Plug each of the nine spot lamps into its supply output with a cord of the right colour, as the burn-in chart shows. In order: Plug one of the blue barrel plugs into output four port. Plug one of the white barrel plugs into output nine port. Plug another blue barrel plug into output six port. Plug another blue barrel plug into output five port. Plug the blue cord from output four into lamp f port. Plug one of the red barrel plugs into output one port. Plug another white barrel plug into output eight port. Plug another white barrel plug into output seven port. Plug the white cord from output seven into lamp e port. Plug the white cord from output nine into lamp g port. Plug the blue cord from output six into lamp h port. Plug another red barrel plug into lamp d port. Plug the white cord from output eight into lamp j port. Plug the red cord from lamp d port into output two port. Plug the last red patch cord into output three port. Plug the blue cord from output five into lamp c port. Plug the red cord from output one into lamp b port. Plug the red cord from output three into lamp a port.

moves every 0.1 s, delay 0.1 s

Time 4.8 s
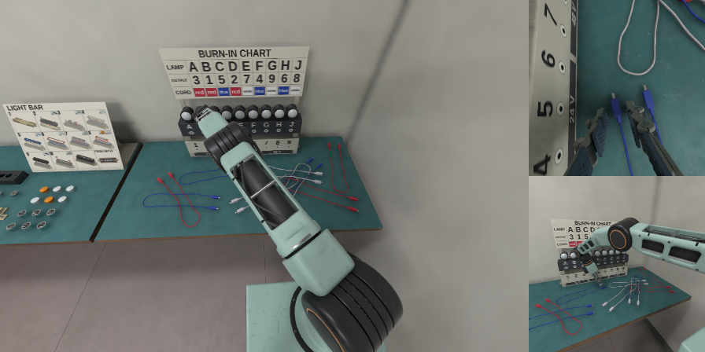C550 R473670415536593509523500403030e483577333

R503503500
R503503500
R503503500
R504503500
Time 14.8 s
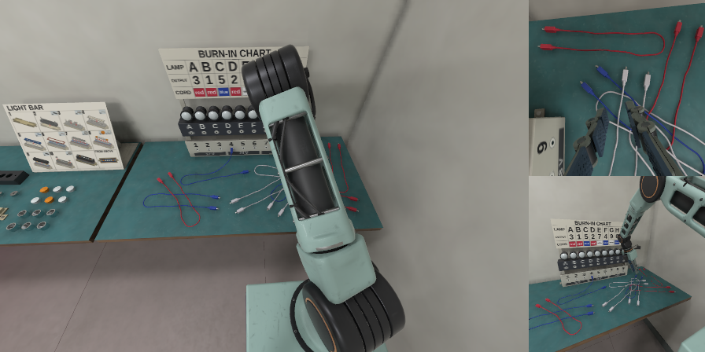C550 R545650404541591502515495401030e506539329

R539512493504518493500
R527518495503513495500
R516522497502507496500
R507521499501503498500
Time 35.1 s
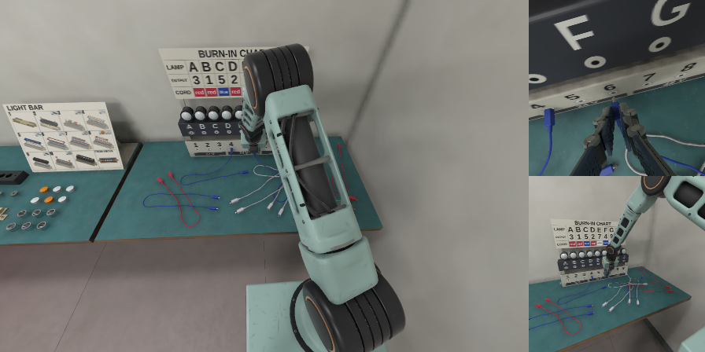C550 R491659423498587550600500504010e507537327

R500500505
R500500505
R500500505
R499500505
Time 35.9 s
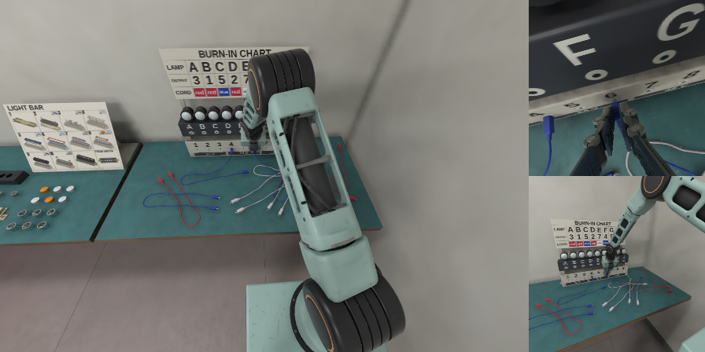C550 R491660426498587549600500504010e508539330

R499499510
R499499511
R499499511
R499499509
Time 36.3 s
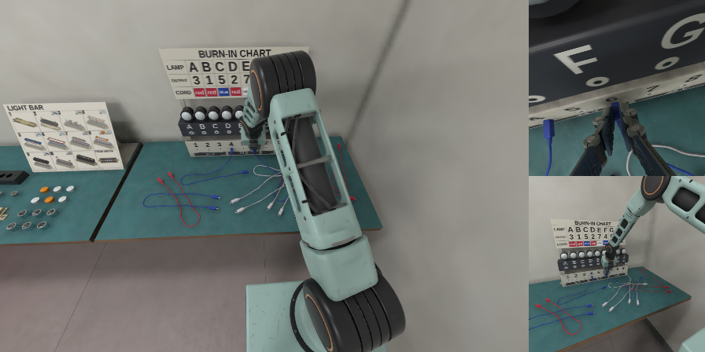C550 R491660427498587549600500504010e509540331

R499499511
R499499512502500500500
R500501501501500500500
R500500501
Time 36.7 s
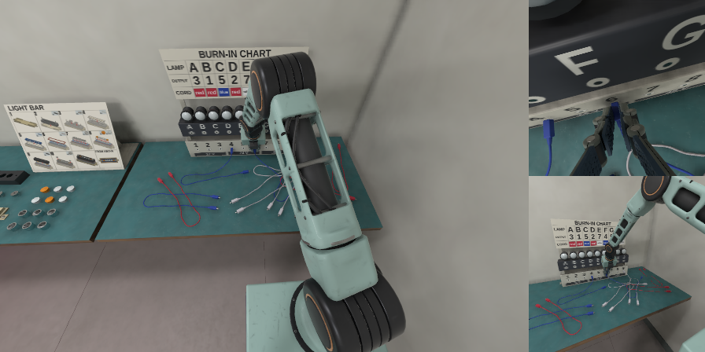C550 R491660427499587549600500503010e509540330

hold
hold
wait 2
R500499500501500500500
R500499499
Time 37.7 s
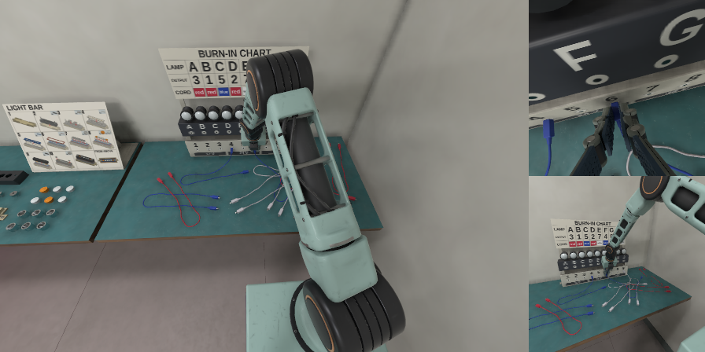C550 R491660426498587550600500504010e508540329

hold
hold
hold
R500500499501500500519
hold
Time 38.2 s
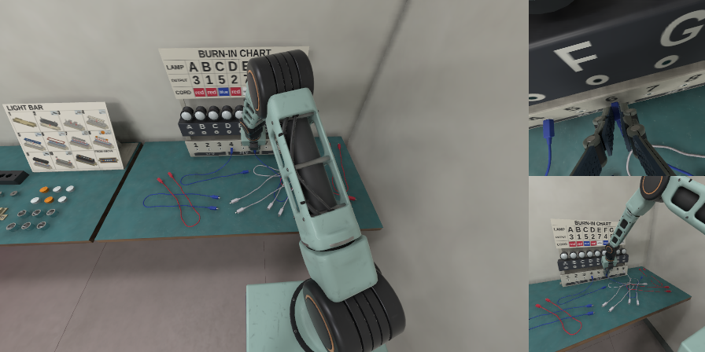C550 R491660427499586550600500504011e507540329

R500500500500500500500
R500500500
R500500499
R500493494
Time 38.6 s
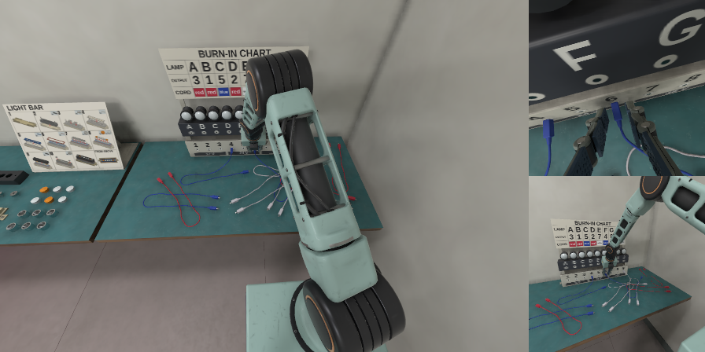C550 R491660426499586550600500504030e507540329

R500486489
R497480481498504501500
R493478475496509502500
R487481473494516503500
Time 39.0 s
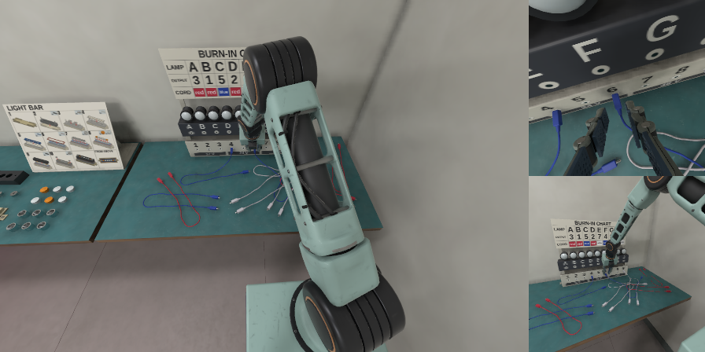C550 R490652419500588548600501498030e506532322

R481489472492522504500
R478495475492525503500
R477497476492527502500
R477498475493528502500
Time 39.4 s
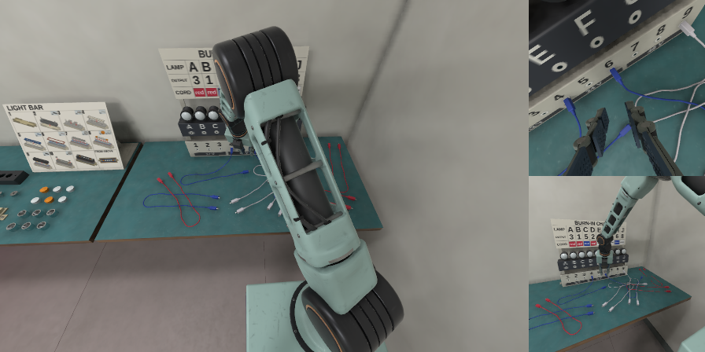C550 R481649408510593536593505462030e496531316

R477498476494528501500
R477498476495528500500
R477499477496527499500
R478500476497527498500
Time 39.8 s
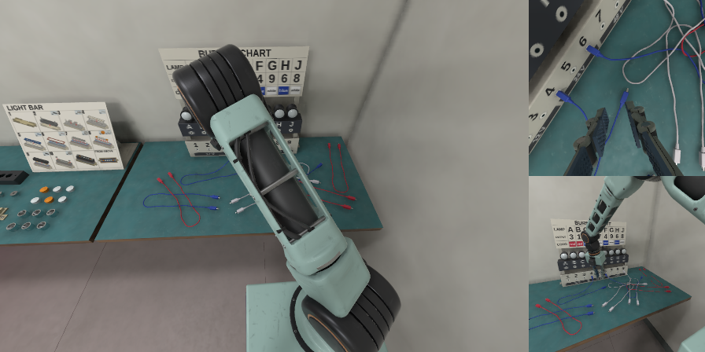C550 R470648397521595522569502428030e484536312

R477501476497528497500
R477502476498528496500
R477504476499528496500
R477504476500528495500
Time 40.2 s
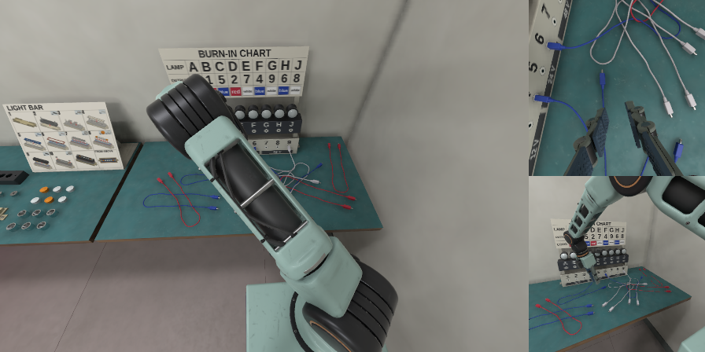C550 R460648386532594508534496406030e474545310

R477504476500527493500
R477504476501526492500
R479504477502525492500
R482507480502522493500
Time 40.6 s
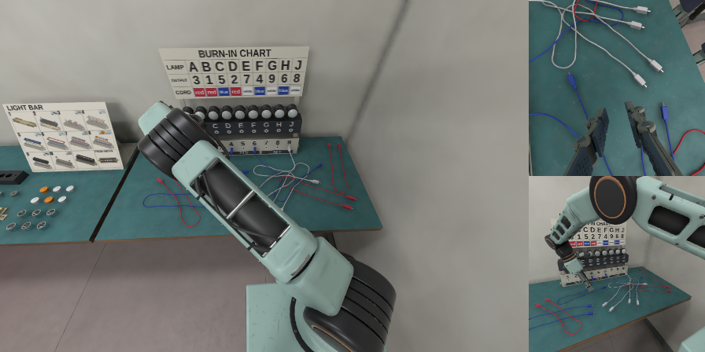C550 R450650376543590494494496400030e466559311

R484512483502519493500
R488518488501514495500
R493523492501508497500
R497522496500504498500
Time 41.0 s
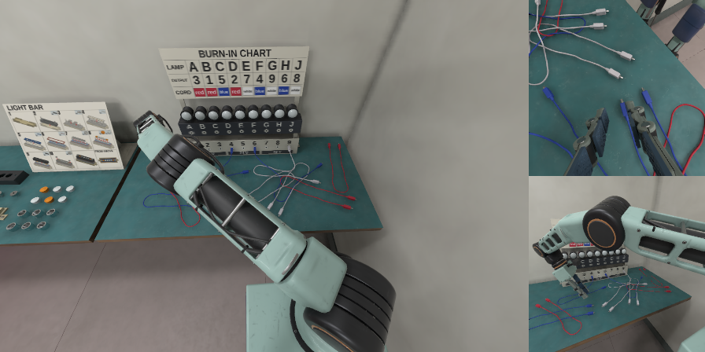C550 R445657370548587486473500404030e463572313

R498518499
R500511501
hold
hold
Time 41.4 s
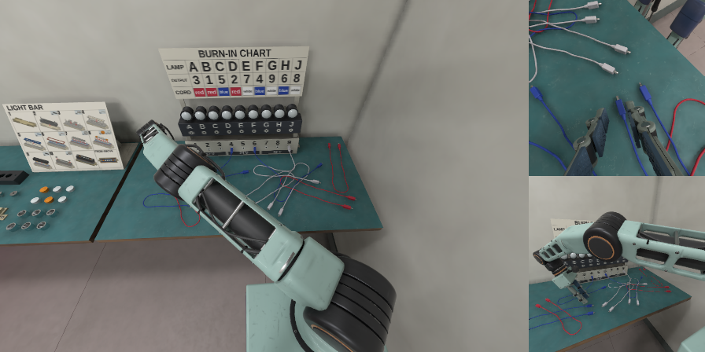C550 R445662370548586486472500404030e463577314

R500500500
hold
R500502500
R501503499
R501505499500499500500
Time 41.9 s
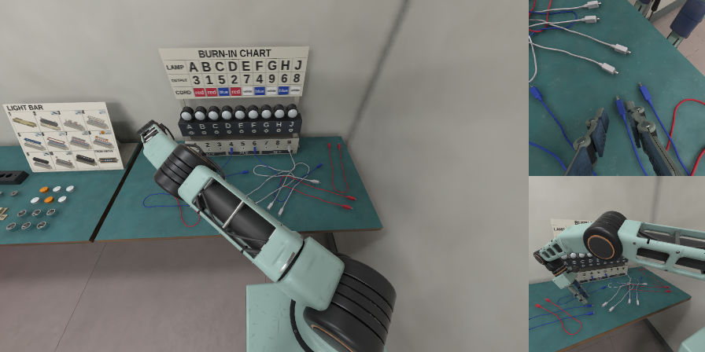C550 R445663370548586486472500404030e463576314

R501505498500498500500
R503505498500498500500
R503504498501498500500
R502504497500498500500
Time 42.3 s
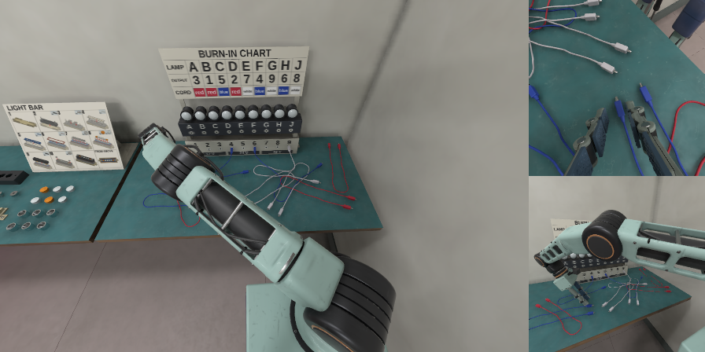C550 R446665369548587487474500403030e462575312

R502504497500497500500
R503504498
R502504498500498500500
R501505499
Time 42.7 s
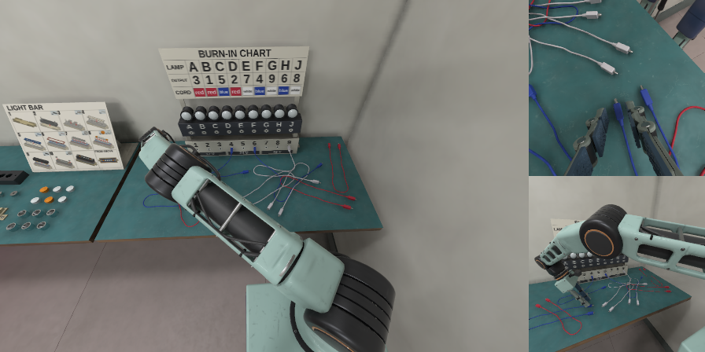C550 R447667368549587489477500403030e461573311

R501505499500499500500
R501505499
R500504500
R500505500
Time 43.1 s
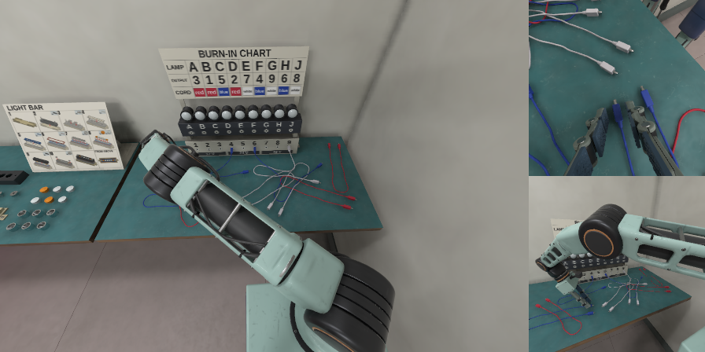C550 R447669368549587489478500402030e461574311

R500505500
R500504500
R500503500
R500503500
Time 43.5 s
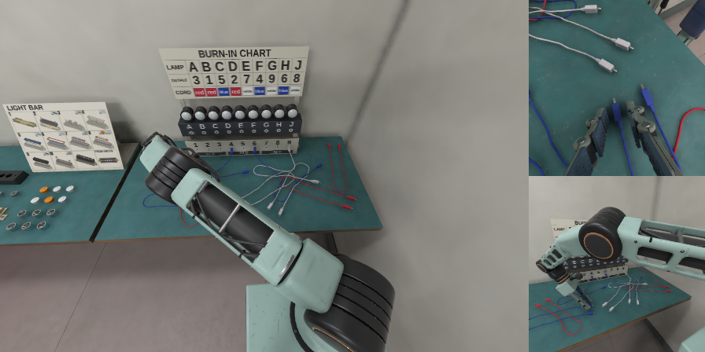C550 R447670368549586489478500402030e461575311

R500503500
R500503500
R500504500
R500500500
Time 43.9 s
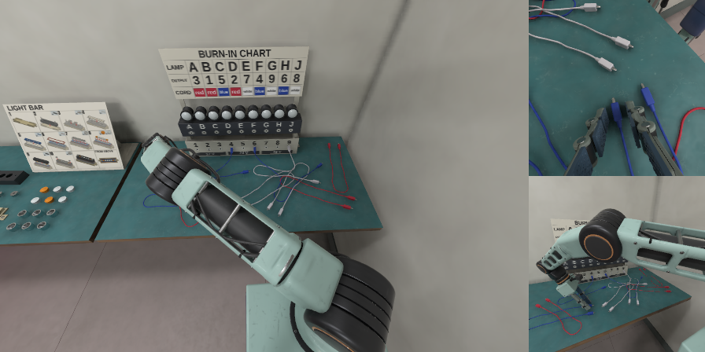C550 R447671368549587489478500402030e461576311

hold
hold
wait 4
R501499500500500500480
hold
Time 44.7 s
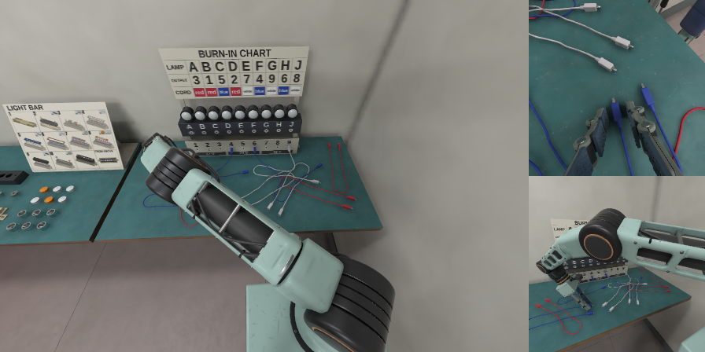C550 R447671368549587489478500402030e461575311

R500500500
hold
hold
R500500500500500500497
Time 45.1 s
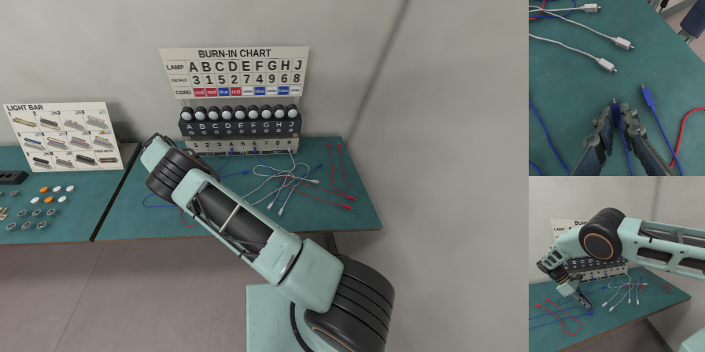C550 R447671368549587489478500402011e461575311

hold
hold
R500490500
R500479501500499501494
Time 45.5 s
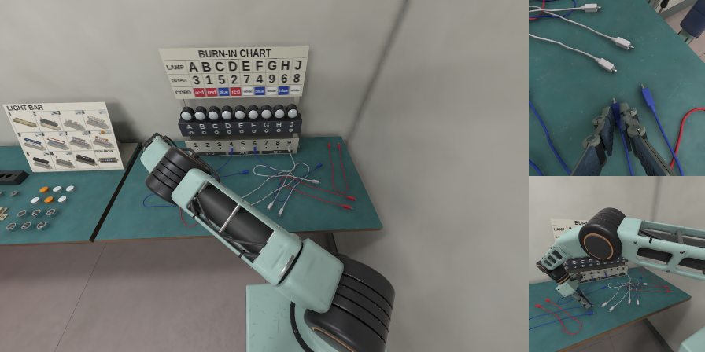C550 R447671368549586489478500402011e461574311

R503469505499494503494
R508466510498488505494
R512471516497480507500
R515479520497475508500
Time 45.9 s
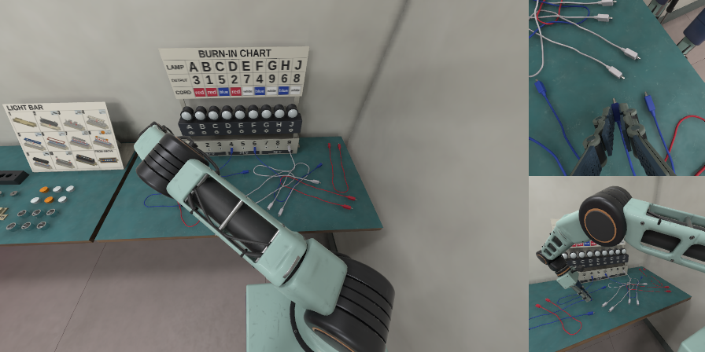C550 R449658371545589494492497400010e464559308

R516485522498473508500
R516486523499471507500
R517486522499470506500
R517487523500470505500
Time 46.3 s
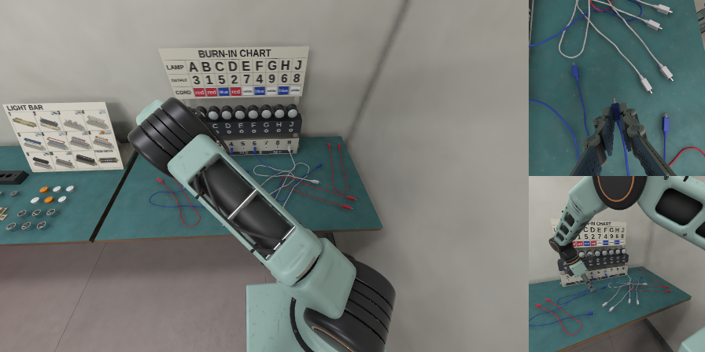C550 R456651380534594508533496406010e472544307

R516491523501471504500
R516495522502471503500
R517500522503470502500
R516505522504470502500
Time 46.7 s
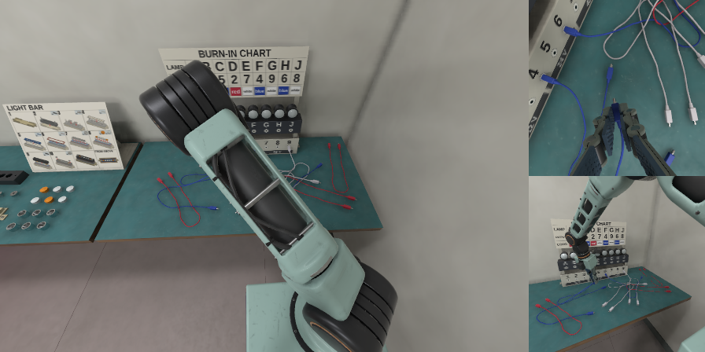C550 R463648389524595521567500425010e480536307

R516508523505470500500
R516509522506471499500
R516509521506472498500
R516509521507473498500
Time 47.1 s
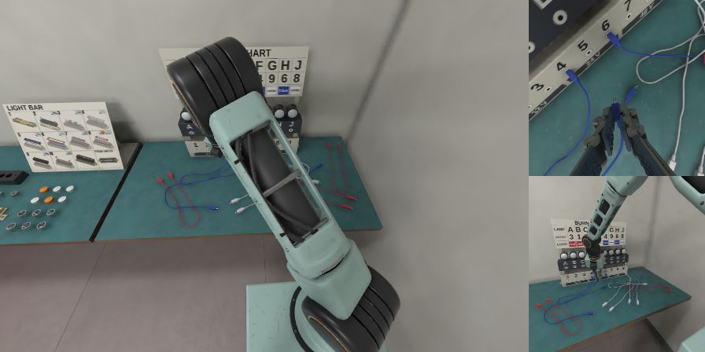C550 R471651400509592538594504467010e490531312

R513510524507476497500
R511511526507480497500
R507512528505487498500
R504511527503493499500
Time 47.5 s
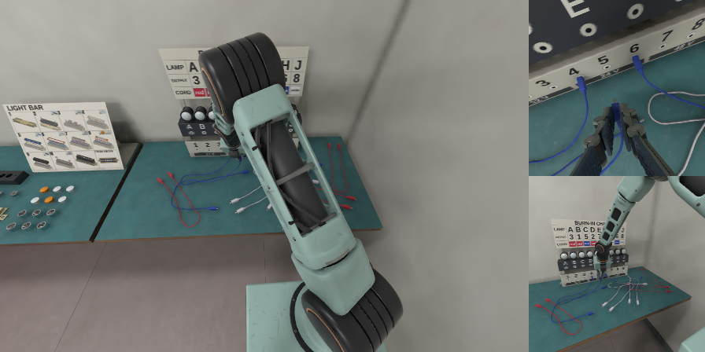C550 R476655409500588547600501497010e495532317

R501509523501497499500
R500507517
R500503509
hold
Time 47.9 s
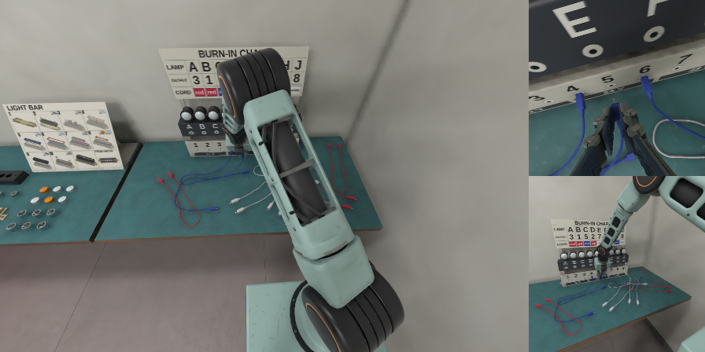C550 R477659420498587549600500504010e498539325

R500500500501500500500
R500500500
hold
hold
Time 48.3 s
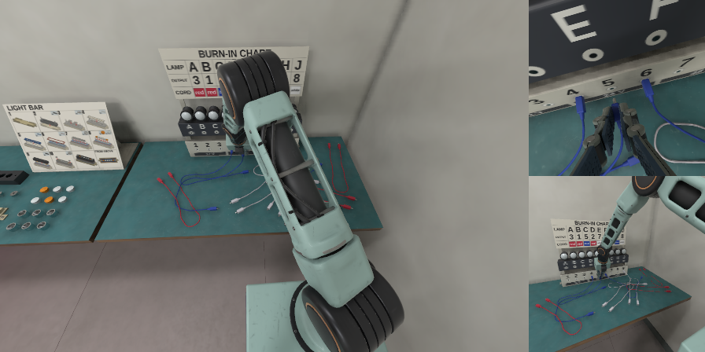C550 R477660420498587550600500504010e498539324

R500500502
R500500504
R500500505500500501500
R500500505
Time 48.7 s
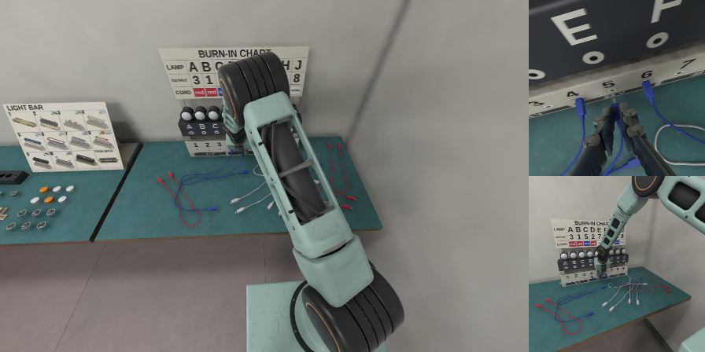C550 R477660421498587550600500504010e498539325

R500500506
R500500505
R500500505
R499500505
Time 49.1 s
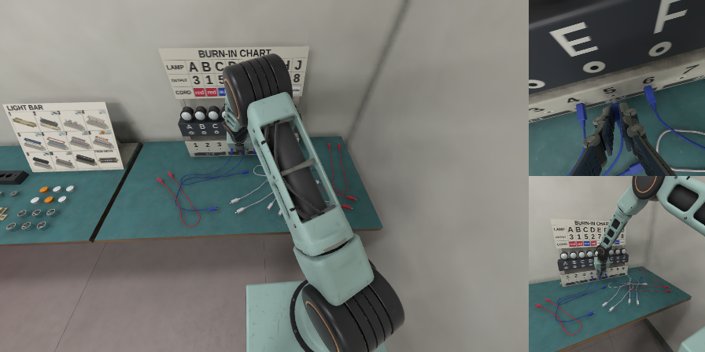C550 R477659424498587550600501504010e499541327

R499500505
R500500504
R500500505
R500500506
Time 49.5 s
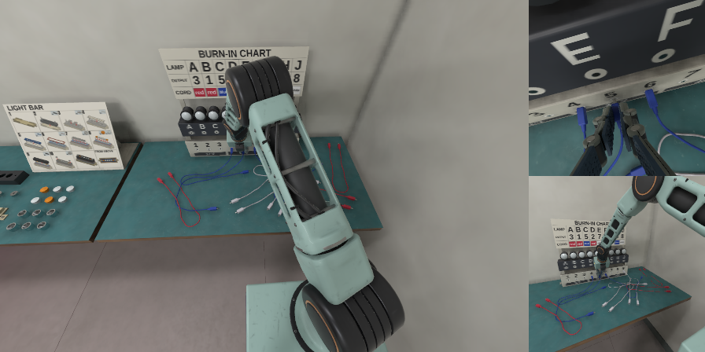C550 R477660425498587549600500504010e500542328

R500500507
R499500509
R499500509
R499500510
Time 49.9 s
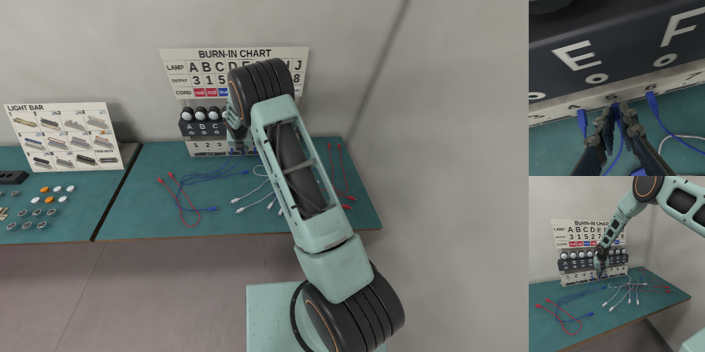C550 R477659426498587548600500504010e500543329

R499500511
R499500510
R499500510
R499500511
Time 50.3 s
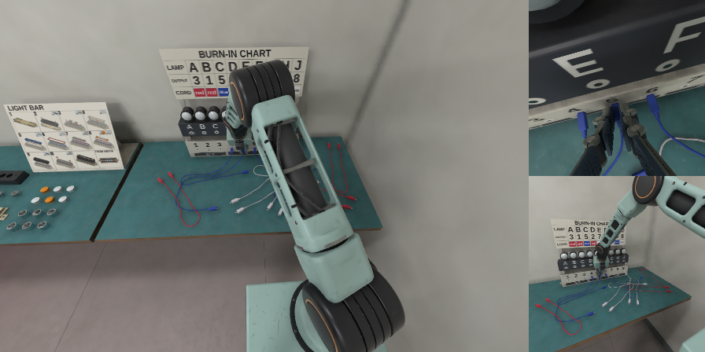C550 R477659427498588548600500504010e501543330

R500501501500500500500
R500501501501500500500
hold
hold
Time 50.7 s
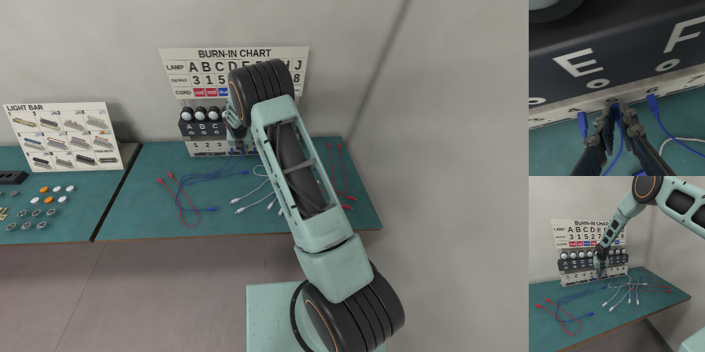C550 R477659427498587549600500504010e500543329

hold
hold
R500500500502500501500
R500500499
hold
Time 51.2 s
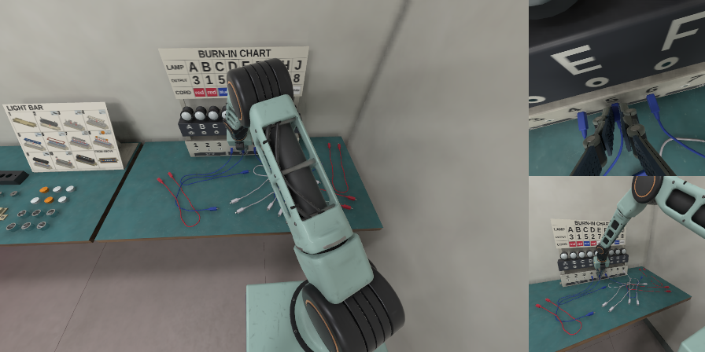C550 R477660426497586551600501504010e500542328

R500499499
hold
hold
R500499499499500500519
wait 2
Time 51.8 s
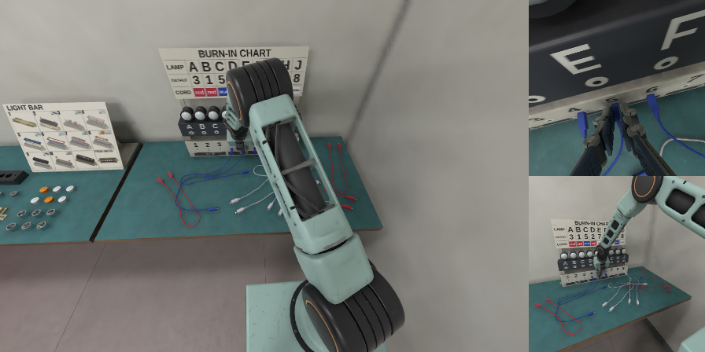C550 R477660426498587549600501504014e500542328

hold
hold
hold
R500496497
R500489491
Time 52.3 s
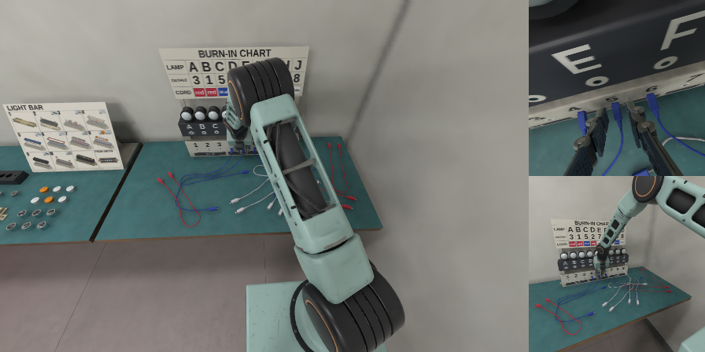C550 R477659426498587550600501504030e500542328

R501482484500503500500
R501478479498509500500
R500482479495516501500
R499491483494522502500
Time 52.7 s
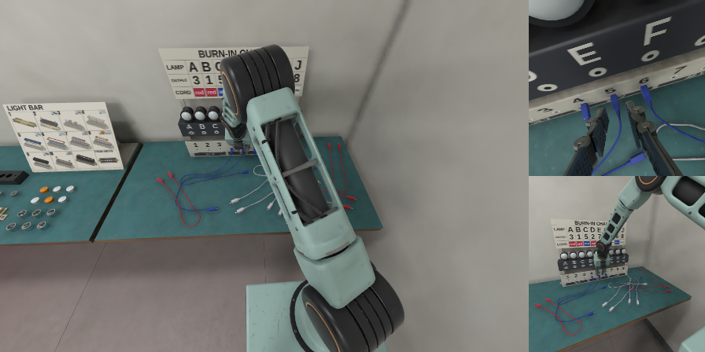C550 R477651419501588548600502495030e497534320

R499498487494527501500
R498501488494529500500
R498500489496529499500
R499501489497529499500
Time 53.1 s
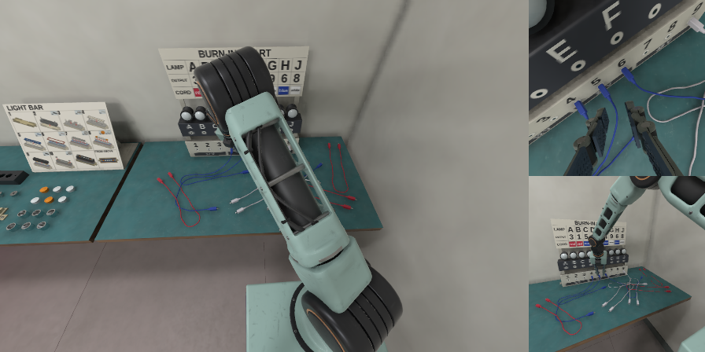C550 R476650413516592537590502457030e488539318

R499501488499529498500
R499501489500529497500
R498501489501528496500
R499501490502527495500
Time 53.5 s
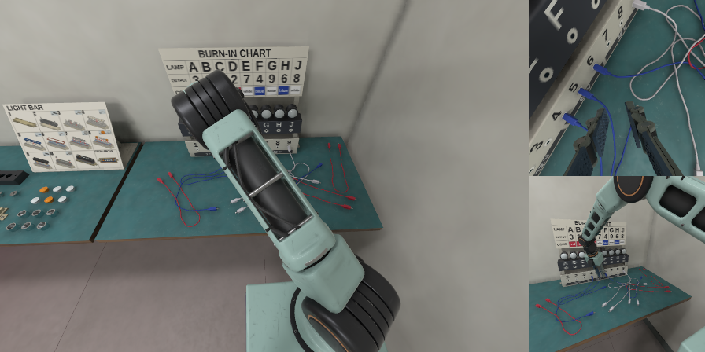C550 R476650408532591525563499422030e479548318

R499503490503525495500
R499507491503522495500
R499513493503517496500
R500521495502512497500
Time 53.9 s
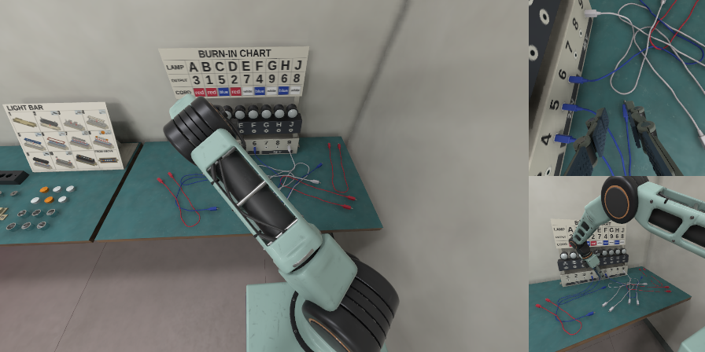C550 R475653404545588514532499405030e473559319

R500524498501507498500
R500521500
R500513500
hold
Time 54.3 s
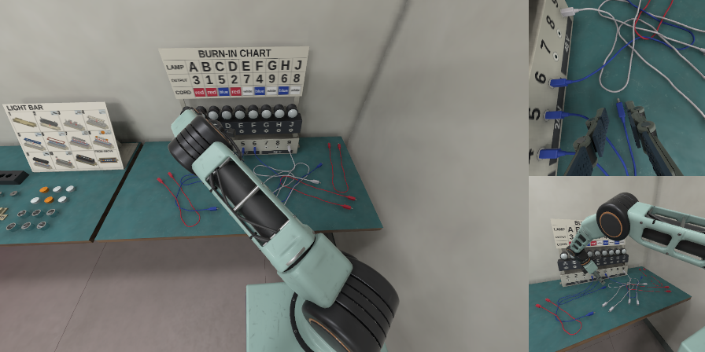C550 R475662402549587511523499403030e472566321

R500501500
R500500500
hold
R500501500
R500503500
